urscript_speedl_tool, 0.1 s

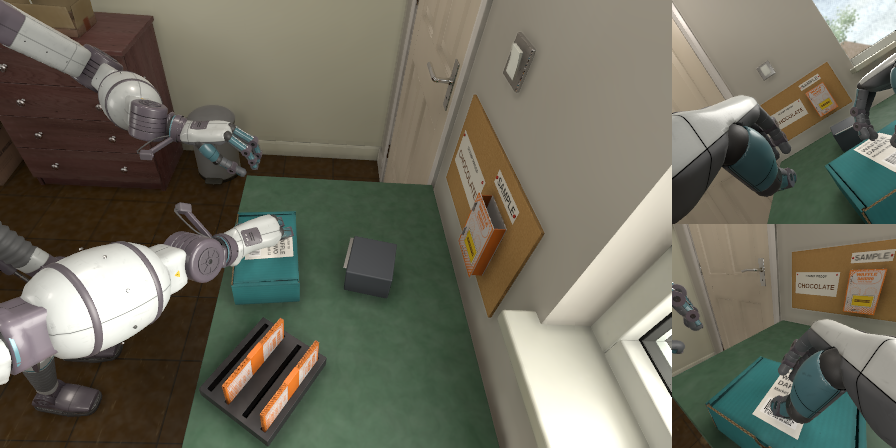R -125 719 654, -3 79 61, 93 -20 31, 35, tips 21 30 154, 29 86 154, 6 86 155. L -183 647 824, 65 76 -4, -76 65 4, 25, tips 21 -35 154, 30 -80 154, 5 -81 154. Base. Camera 1570, 5 71 70, 100 -7 0

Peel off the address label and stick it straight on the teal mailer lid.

speedl(in_tool([-0.015, -0.004, 0.024, 0.00, 0.00, 0.00]), a=5) # right
rq_move(181) # right
set_thumb([0.000, 0.000, 0.000]) # right
set_index([0.000, 0.000, 0.000]) # right
set_middle([0.000, 0.000, 0.000]) # right
speedl(in_tool([0.000, 0.000, 0.000, 0.00, 0.00, 0.00]), a=5) # left
rq_move(201) # left
set_thumb([0.000, 0.000, 0.000]) # left
set_index([0.000, 0.000, 0.000]) # left
set_middle([0.000, 0.000, 0.000]) # left
set_base([0.000, 0.000, 0.00])
